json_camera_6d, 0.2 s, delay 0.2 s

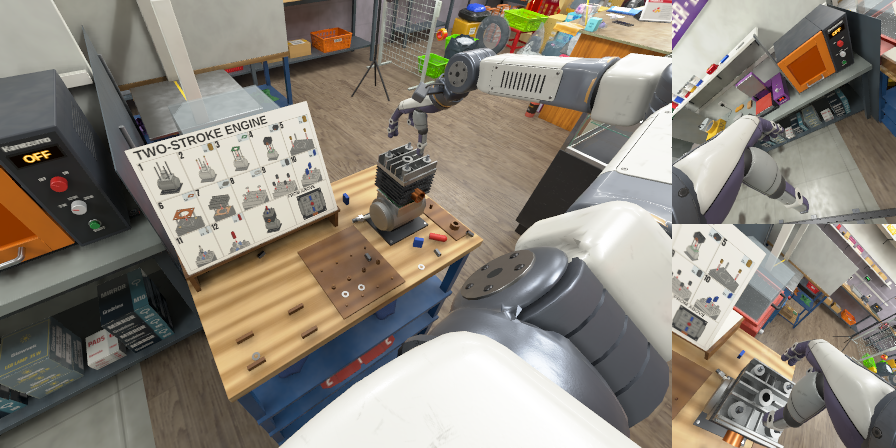R 176 -208 752, -3 69 72, -54 -62 57, 83, tips 15 -2 124, 24 95 125, 6 96 126, -10 40 66, -22 39 60. L -575 232 17, 0 68 73, 70 53 -49, 96, tips 15 12 123, 21 -106 124, 4 -106 125, -13 -107 122, -28 -104 102. Base. Head -44 47. Camera 686, 0 -68 -73
{"right": {"position": [0.176, -0.208, 0.752], "rotation": [-0.844, 0.371, -0.388, -0.536, -0.621, 0.573], "gripper": 0.083, "thumb": [0.015, -0.002, 0.124], "index": [0.024, 0.095, 0.125], "middle": [0.006, 0.096, 0.126], "ring": [-0.010, 0.040, 0.066], "little": [-0.022, 0.039, 0.060]}, "left": {"position": [-0.575, 0.232, 0.017], "rotation": [0.719, -0.507, 0.475, 0.695, 0.525, -0.491], "gripper": 0.096, "thumb": [0.015, 0.012, 0.123], "index": [0.021, -0.106, 0.124], "middle": [0.004, -0.106, 0.125], "ring": [-0.013, -0.107, 0.122], "little": [-0.028, -0.104, 0.102]}, "base": [0.000, 0.000, 0.000], "head": [-0.770, 0.819]}

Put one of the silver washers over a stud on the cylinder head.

{"right": {"position": [0.175, -0.207, 0.752], "rotation": [-0.844, 0.371, -0.388, -0.536, -0.620, 0.572], "gripper": 0.072, "thumb": [0.015, -0.010, 0.124], "index": [0.016, 0.105, 0.124], "middle": [0.005, 0.048, 0.090], "ring": [-0.010, 0.040, 0.066], "little": [-0.021, 0.039, 0.059]}, "left": {"position": [-0.575, 0.232, 0.017], "rotation": [0.719, -0.507, 0.475, 0.695, 0.525, -0.491], "gripper": 0.096, "thumb": [0.015, 0.012, 0.123], "index": [0.021, -0.106, 0.124], "middle": [0.004, -0.106, 0.125], "ring": [-0.013, -0.107, 0.122], "little": [-0.028, -0.104, 0.102]}, "base": [0.000, 0.000, 0.000], "head": [-0.769, 0.819]}
